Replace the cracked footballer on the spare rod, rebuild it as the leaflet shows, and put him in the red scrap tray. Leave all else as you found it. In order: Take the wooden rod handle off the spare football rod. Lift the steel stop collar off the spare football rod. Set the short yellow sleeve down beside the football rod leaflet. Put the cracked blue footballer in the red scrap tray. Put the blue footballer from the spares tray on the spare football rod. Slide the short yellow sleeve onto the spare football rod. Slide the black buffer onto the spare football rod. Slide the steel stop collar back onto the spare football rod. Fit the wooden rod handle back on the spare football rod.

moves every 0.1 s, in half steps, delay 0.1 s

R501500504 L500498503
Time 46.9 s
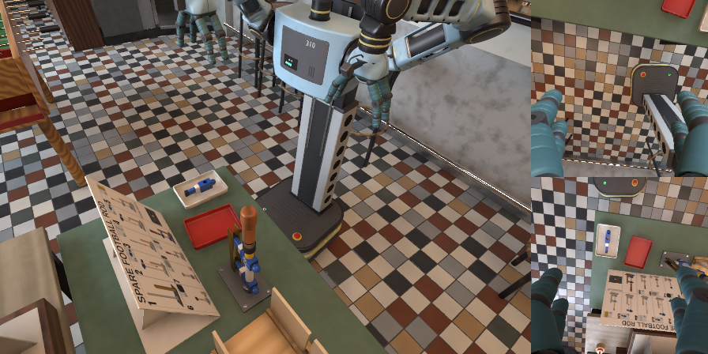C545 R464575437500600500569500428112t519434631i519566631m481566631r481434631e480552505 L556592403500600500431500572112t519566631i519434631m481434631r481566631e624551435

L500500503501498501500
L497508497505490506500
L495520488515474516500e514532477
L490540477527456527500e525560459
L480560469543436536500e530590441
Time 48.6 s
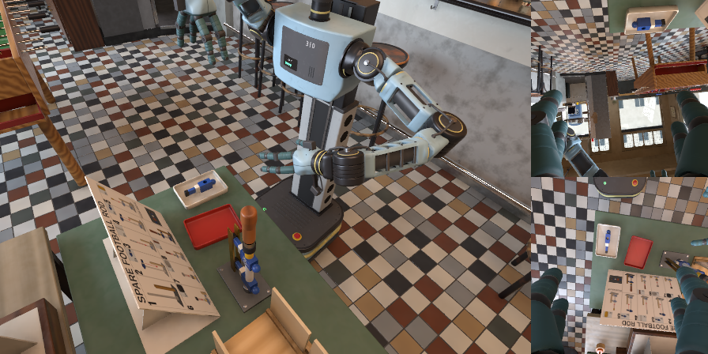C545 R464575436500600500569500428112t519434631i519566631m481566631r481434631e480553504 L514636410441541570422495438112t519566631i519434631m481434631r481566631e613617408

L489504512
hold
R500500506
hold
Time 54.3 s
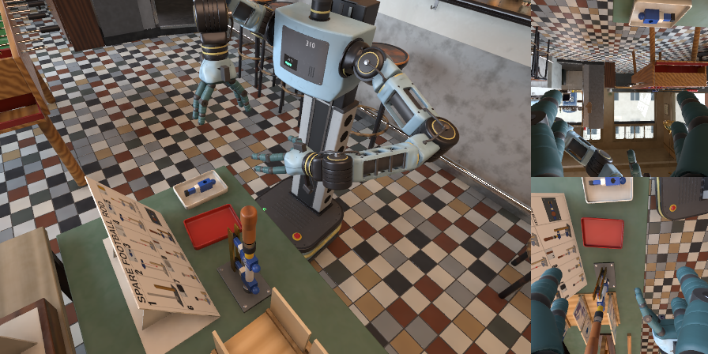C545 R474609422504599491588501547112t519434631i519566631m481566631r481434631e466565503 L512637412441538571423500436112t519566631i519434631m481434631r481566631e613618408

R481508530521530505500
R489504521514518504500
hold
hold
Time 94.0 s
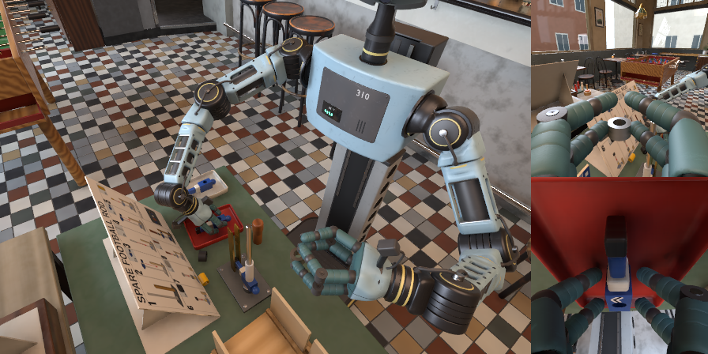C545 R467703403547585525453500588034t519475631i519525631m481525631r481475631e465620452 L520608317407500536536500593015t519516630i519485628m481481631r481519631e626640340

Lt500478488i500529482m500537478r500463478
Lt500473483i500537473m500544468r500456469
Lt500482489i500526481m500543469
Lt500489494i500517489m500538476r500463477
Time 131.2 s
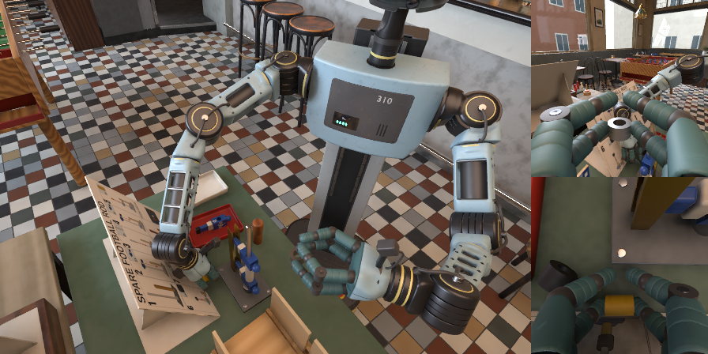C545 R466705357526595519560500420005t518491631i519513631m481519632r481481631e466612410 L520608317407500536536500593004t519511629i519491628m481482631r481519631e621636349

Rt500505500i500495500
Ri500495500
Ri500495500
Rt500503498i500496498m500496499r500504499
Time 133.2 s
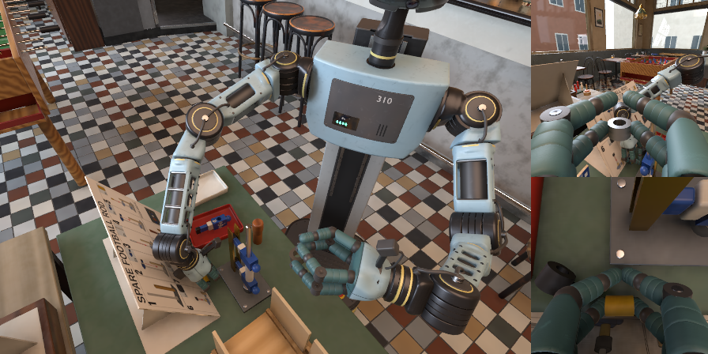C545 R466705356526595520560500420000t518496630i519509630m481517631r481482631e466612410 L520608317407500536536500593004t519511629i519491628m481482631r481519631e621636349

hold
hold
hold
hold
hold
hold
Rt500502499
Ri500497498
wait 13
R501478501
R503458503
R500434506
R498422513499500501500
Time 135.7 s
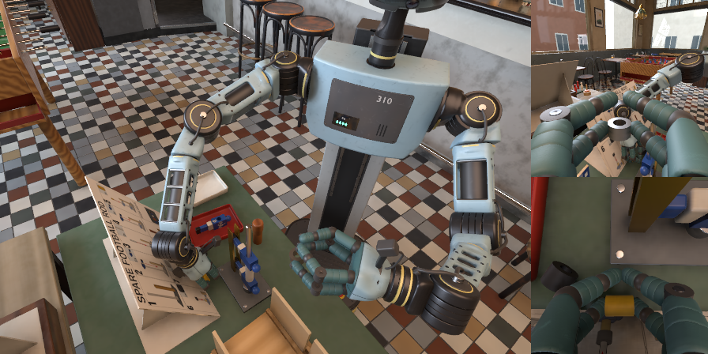C545 R466700356526595519560500420000t518496630i519509630m481517631r481482631e464609411 L520608317407500536536500593004t519511629i519491628m481482631r481519631e621636349

R490426536495498507500
R479436567492496510500
R468450599489492515500
R462458623486490518500
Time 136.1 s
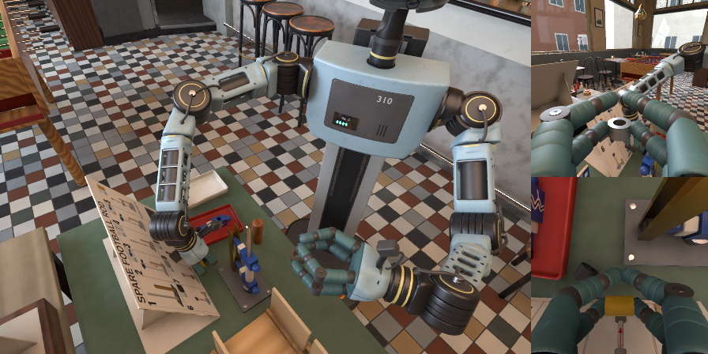C545 R463690364521596516561500421000t518496630i519509630m481517631r481482631e456600423 L520608317407500536536500593004t519511629i519491628m481482631r481519631e621636349

R460464635485488519500e452472662
R462466644482488519500e465494682
R468470647483488518500e485510690
R475470649483488518500
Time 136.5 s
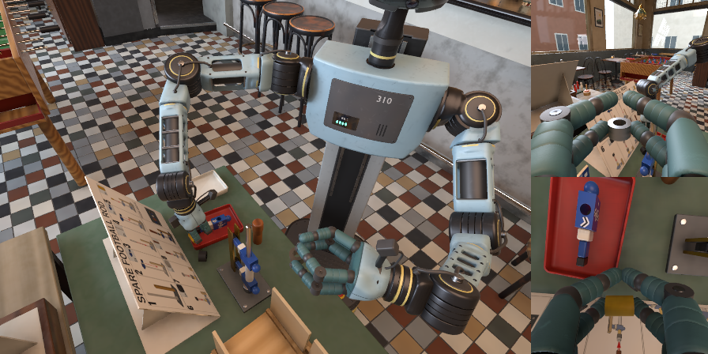C545 R456685385510599508566499425000t518496630i519509630m481517631r481482631e449596450 L520608317407500536536500593004t519511629i519491628m481482631r481519631e621636349

R491474648488488514500
R506480650491490511500
R514492651497492505500
R514506651503492500500
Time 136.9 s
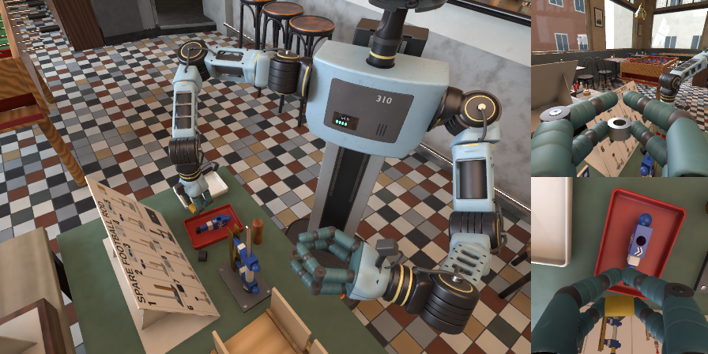C545 R455682408504600502570499429000t518496630i519509630m481517631r481482631e455601479 L520608317407500536536500593004t519511629i519491628m481482631r481519631e621636349

R505520649509490495500e573516620
R492532647512490492500e571514597
R481542643515488489500
R476546635515488489500
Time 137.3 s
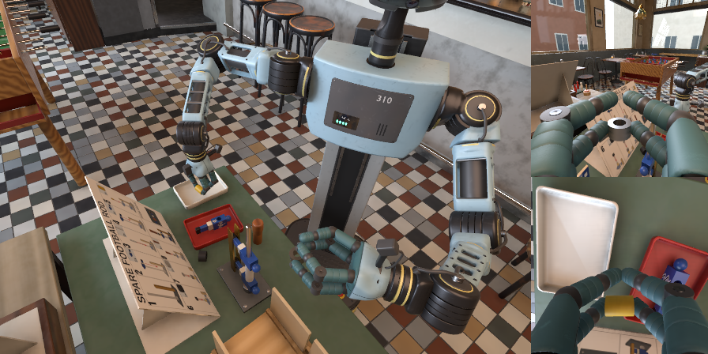C545 R455686430507600506574499432000t518496630i519509630m481517631r481482631e466603497 L520608317407500536536500593004t519511629i519491628m481482631r481519631e621636349

R477542612513490491500
R480532585512492492500
R486520553
hold
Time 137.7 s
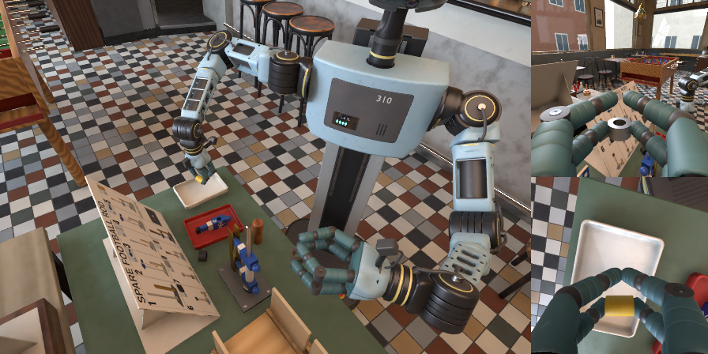C545 R451692445511599512577499436000t518496630i519509630m481517631r481482631e471602502 L520608317407500536536500593004t519511629i519491628m481482631r481519631e621636349

hold
hold
hold
hold
hold
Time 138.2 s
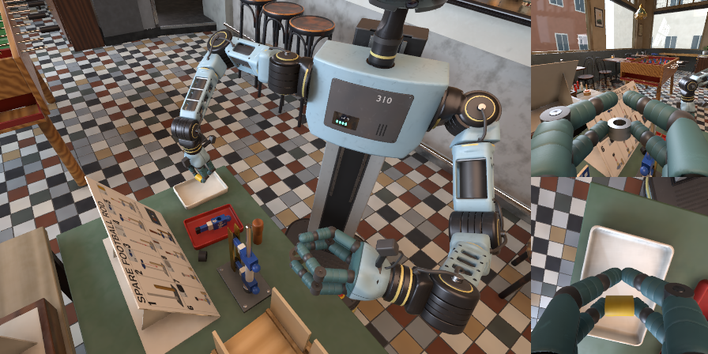C545 R451692447511598513577500436000t518496630i519509630m481517631r481482631e471602502 L520608317407500536536500593004t519511629i519491628m481482631r481519631e621636349

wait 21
R503518500
R503538500
R503554503e470494470
R503558503e465486464
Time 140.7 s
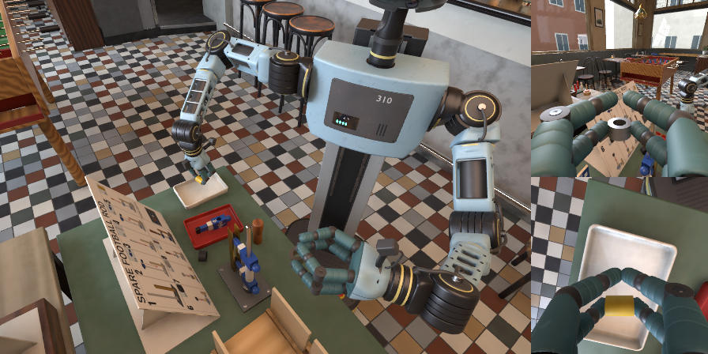C545 R451697446511598513577500436000t518496630i519509630m481517631r481482631e469602499 L520608317407500536536500593004t519511629i519491628m481482631r481519631e621636349

R503552503e467488463
R503540500i500497499e472488469
R503526500t500495500i500503500m500498499r500501499
Rt500483501i500513501m500505500r500495500
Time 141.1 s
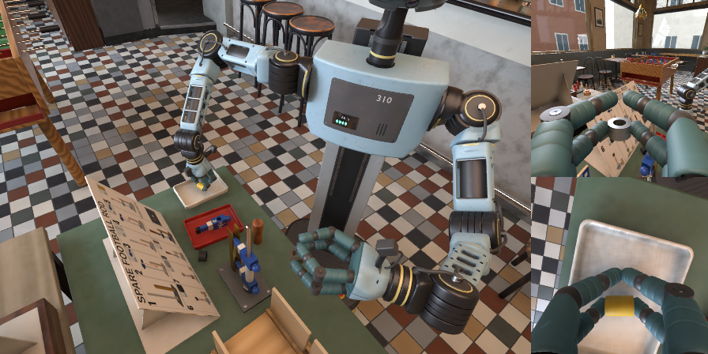C545 R451704447512598513577500436000t518495630i519509630m481518631r481482631e464600494 L520608317407500536536500593004t519511629i519491628m481482631r481519631e621636349

Rt500476501i500520501m500510500r500490500
Rm500511500r500490500
Rm500507500r500493500
Rr500497500
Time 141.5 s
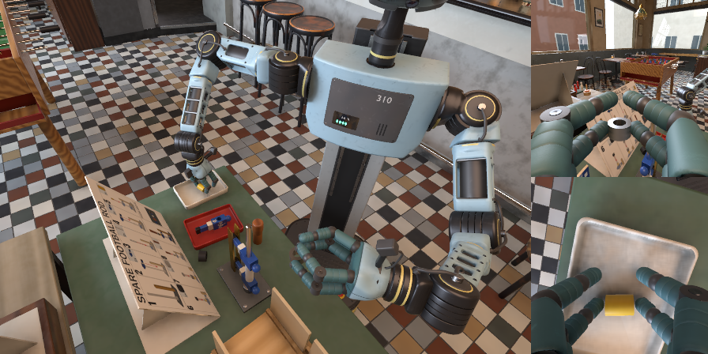C545 R451705447511598513577500436039t518472631i519528631m481527631r481473631e464600494 L520608317407500536536500593004t519511629i519491628m481482631r481519631e621636349

hold
R501496501
R501478501
R503460500t500501500i500499500e511486515
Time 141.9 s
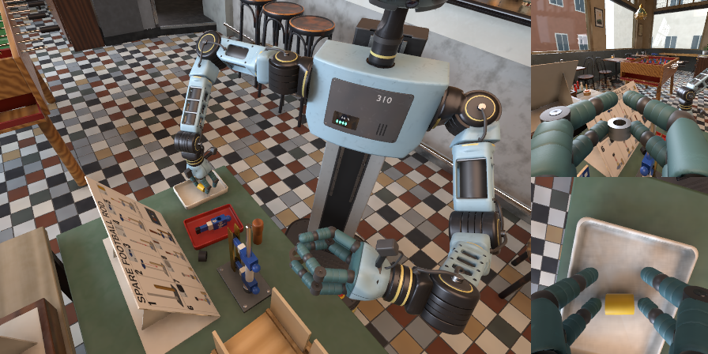C545 R451704447511598513577500436042t518471631i519529631m481528631r481472631e464600494 L520608317407500536536500593004t519511629i519491628m481482631r481519631e621636349

R503448500499492501500t500504499i500494499m500495499r500506499e515482519
R504450499499478501500t500503500i500497500m500498500r500502500
R503462495496454504500t500503499i500495499m500495499r500505499
R505476490493432504500t500500501i500500501m500500501r500499500
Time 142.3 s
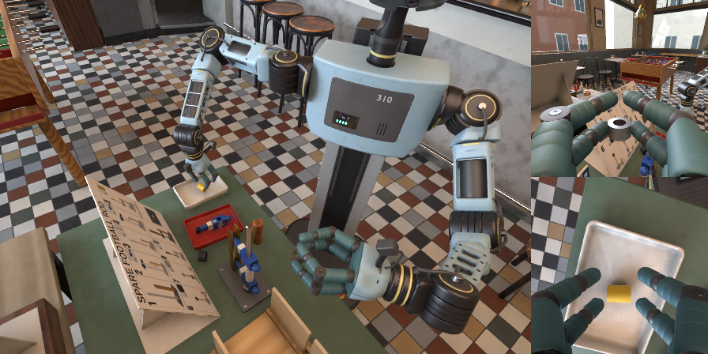C545 R451697446509599513583500444035t518474631i519526631m481525630r481475631e466597497 L520608317407500536536500593004t519511629i519491628m481482631r481519631e621635349

R503488489491414505500i500501500
R505494488490406504500e504496504
R505496488490400501500m500501500
R505496488489400499500
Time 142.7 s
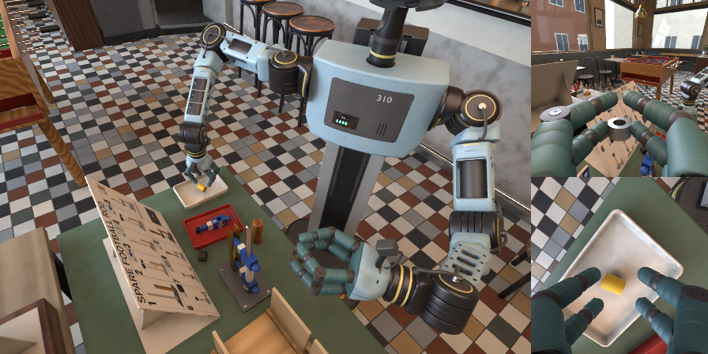C545 R451696444502599511599499488036t518474632i519526631m481526631r481474631e467596498 L520608317407500536536500593004t519511629i519491628m481482631r481519631e621636349

R505496488489398499500t500500499
R505498488489398499500
R505498488489398497500e503492503
R503496489490402495500e503492503
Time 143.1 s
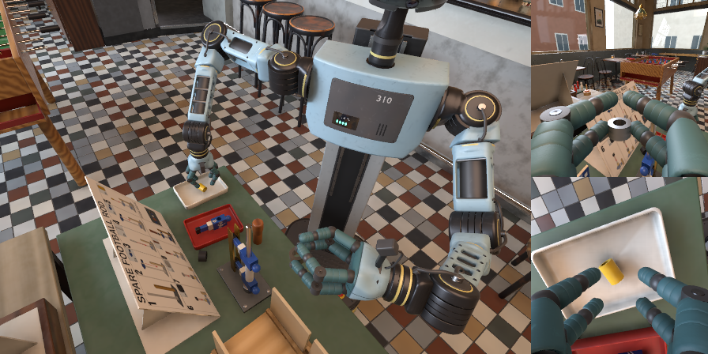C545 R452695442498600505591499542037t518474631i519526631m481526631r481474631e467594498 L520608317407500536536500593004t519511629i519491628m481482631r481519631e621636349

R502496490492414494500e501496501
R502498493493432495500
R502498496496456498500
R503498497497476500500
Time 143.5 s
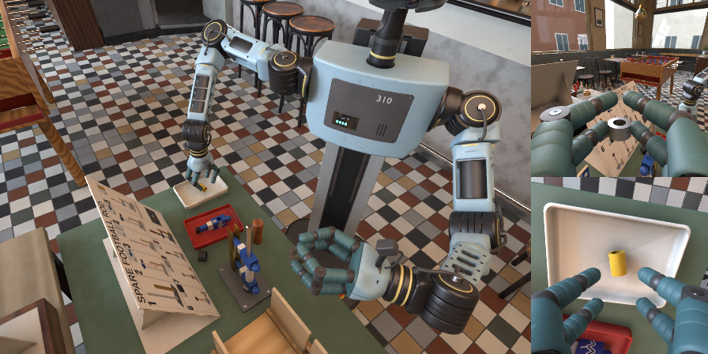C545 R452695440500600501567499574037t518474631i519526631m481526631r481474631e468593499 L520608317407500536536500593004t519511629i519491628m481482631r481519631e621636349

hold
hold
hold
hold
hold
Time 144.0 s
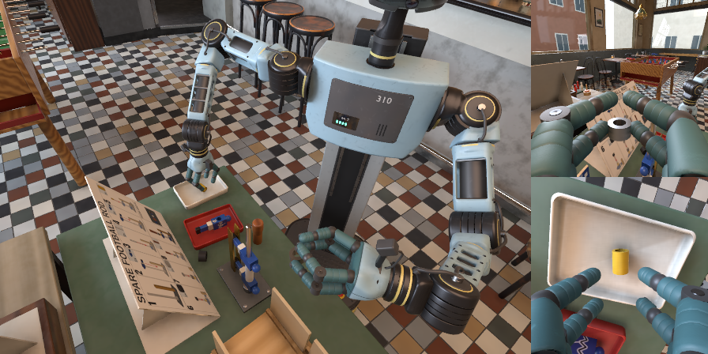C545 R452695440500600500564500577037t518474631i519526631m481526631r481474631e468593499 L520608317407500536536500593004t519511629i519491628m481482631r481519631e621636349

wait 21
R503514503500502500500t500501500i500499500m500499500r500501500
R503530503t500503499i500495499m500495499r500504499
R504542504t500503500i500497500m500498500r500502500
R504546502500502500500i500496499m500495499r500504500
R503542503t500499501i500501501m500500501r500499501
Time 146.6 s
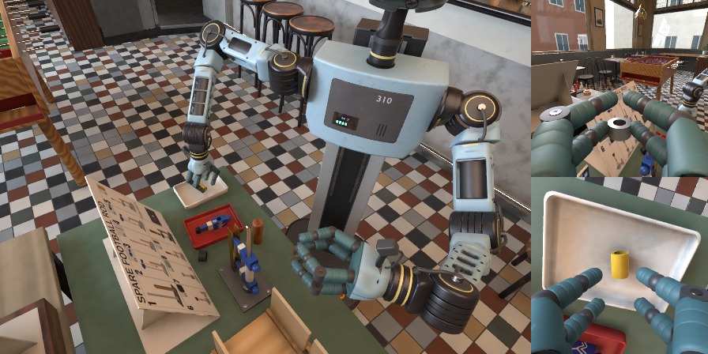C545 R452700441500600500565500576031t518476630i519523631m481523631r481476630e465594496 L520608317407500536536500593004t519511629i519491628m481482631r481519631e621636349

R504536502t500502499i500495499m500495499r500504499
R501524501t500500501i500501501m500501501r500499501
hold
R501504501t500499501r500498501
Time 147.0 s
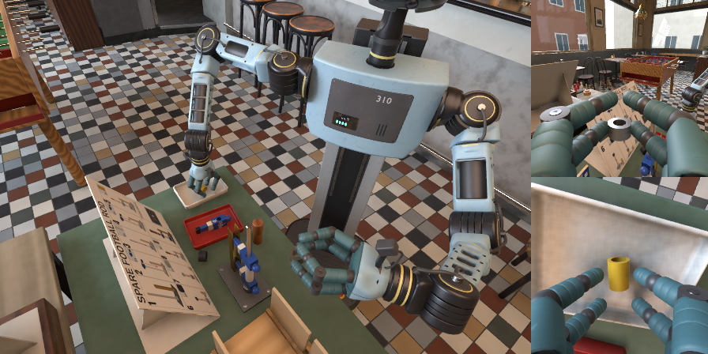C545 R452705441501600500565499576029t518477631i519522631m481521631r481478631e463595493 L520608317407500536536500593004t519511629i519491628m481482631r481519631e621636349

Rt500506500i500495500m500495500r500505500
Ri500495500
Rt500506500i500495500m500494500
Rt500506500i500495500m500495500r500505500
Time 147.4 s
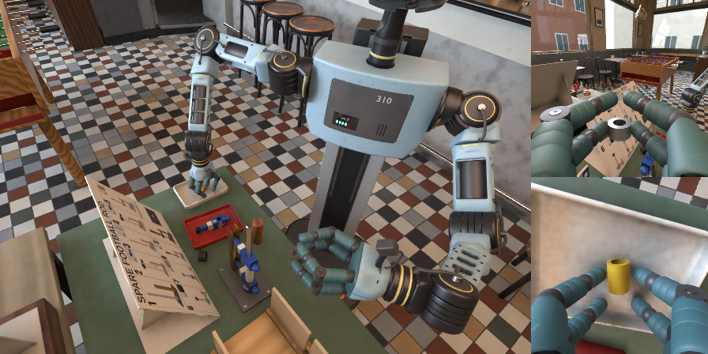C545 R452706441500600500565499576022t518481631i519519631m481518631r481481631e463596493 L520608317407500536536500593004t519511629i519491628m481482631r481519631e621636349

Rt500506500i500495500m500495500r500505500
Rt500501499i500499500m500494500r500505500
Rt500500499m500495500r500505500
Ri500499499m500495500r500505500
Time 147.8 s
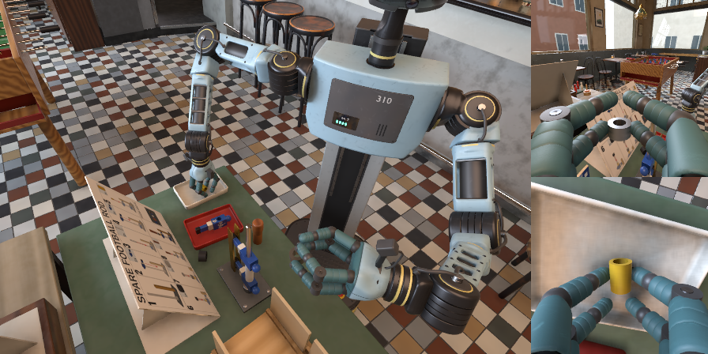C545 R452706441500600500565500576019t518484632i519519632m481512631r481486631e463596493 L520608317407500536536500593004t519511629i519491628m481482631r481519631e621636349

Rm500495500r500505500
Rm500495500r500505500
Rm500495500r500505500
Rr500505500
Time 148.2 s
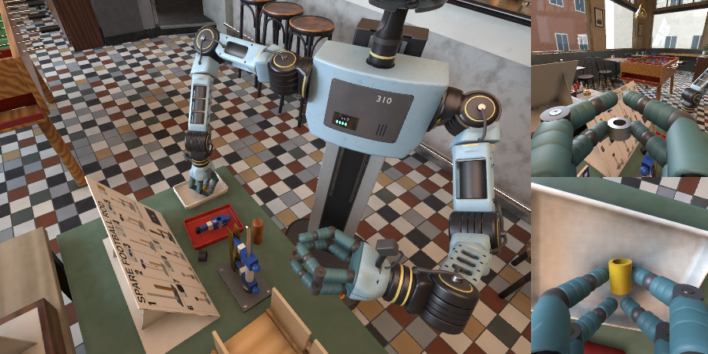C545 R452706441500600500565500576020t518483631i519519631m481507631r481491631e463596493 L520608317407500536536500593004t519511629i519491628m481482631r481519631e621636349

Rt500503499i500495498m500496498r500503498
Rt500506498i500490497m500492496r500507496
Rt500509497i500485495m500487493r500512494
Ri500486495r500512494
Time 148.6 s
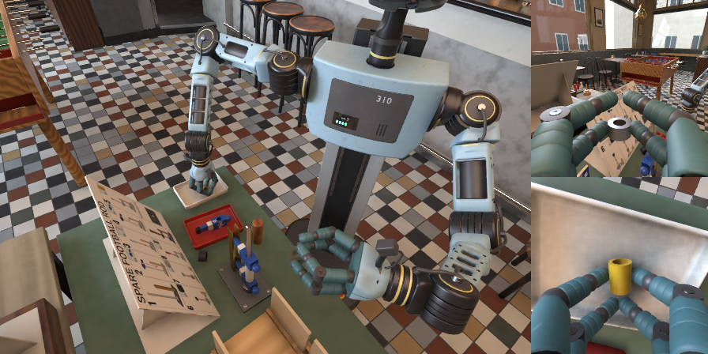C545 R452706441500600500565500576017t518484631i519517631m481505631r481493631e463596493 L520608317407500536536500593004t519511629i519491628m481482631r481519631e621636349

Rt500509497
hold
hold
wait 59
R503478500 L509512516500496500500
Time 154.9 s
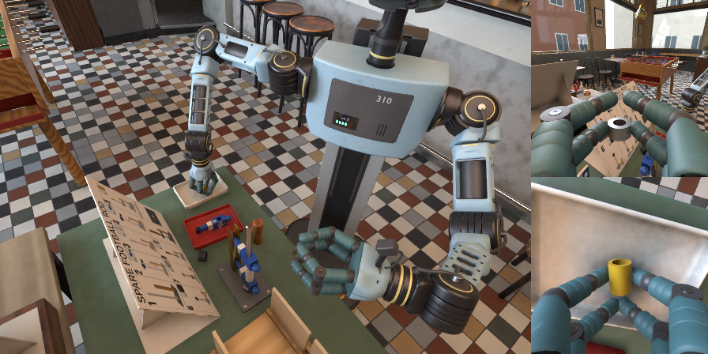C545 R452706441500600500565500576016t518484631i519517631m481505631r481493630e463596493 L520608317407500536536500593004t519511629i519491628m481482631r481519631e621636349

R503454500 L514526530500492500500
R504422496499500499500e536484543 L523542549500488500500
R509400489495500494500e545482551 L528552561500486500500
R516388470488500487500e543486545 L530558567500484500500
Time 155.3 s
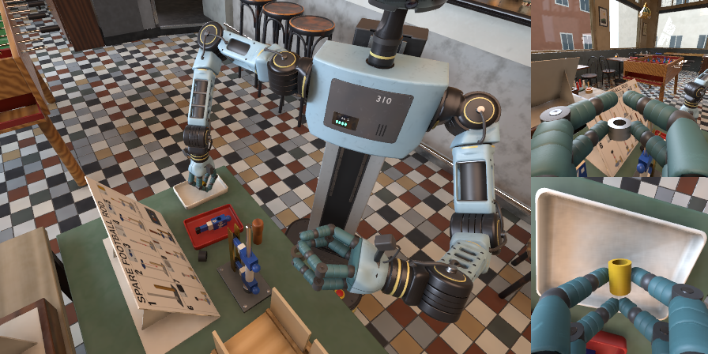C545 R452696440501600499565500576016t518484631i519517631m481505631r481493630e467593498 L522613323405500531531500595004t519511629i519491628m481482631r481519631e628642353

R526386448480502475500e534494534 L532560568500484500500
R533390422472502466500e518510517 L530562570500484500500
R539396406465502458500 L530562570500484500500
R544400396460502455500 L530562570499484501500
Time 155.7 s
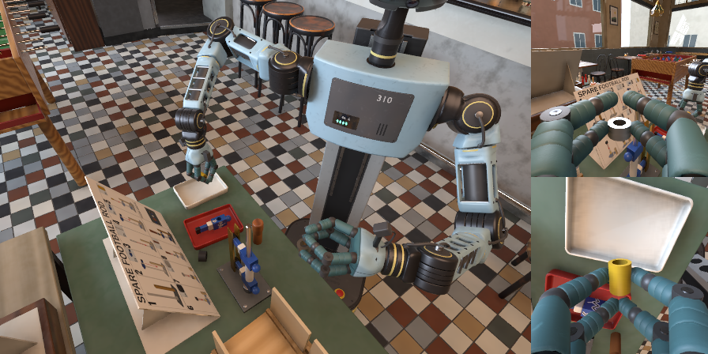C545 R457679430515598487566499575016t518485631i519517631m481505631r481493630e471593502 L526623333402500522522500598004t519511629i519491628m481482631r481519631e638650363

R546402392459502454500 L530560570499484501500
R547404391457502452500 L528554564501484501500
R546404389457502452500 L524546554501488501500
R546404389457504452500e473528470 L516530536500492500500
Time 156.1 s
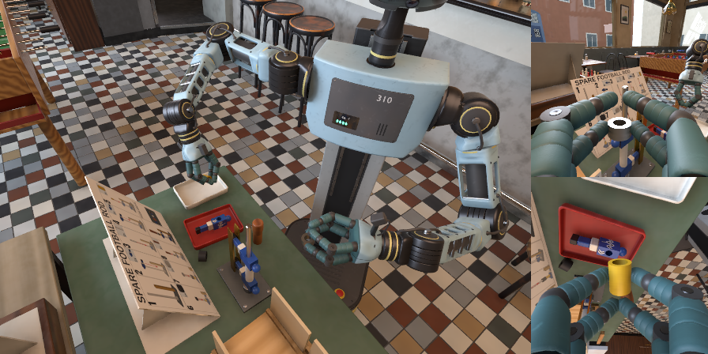C545 R464665413538587467567499575016t518485631i519517631m481505631r481493630e469596500 L530632343401500513513500599004t519511629i519491628m481482631r481519631e648654373

R546406389457504452500
R546406389457504452500
R549406389457504452500 L503502503500500500500
R549406389456504454500
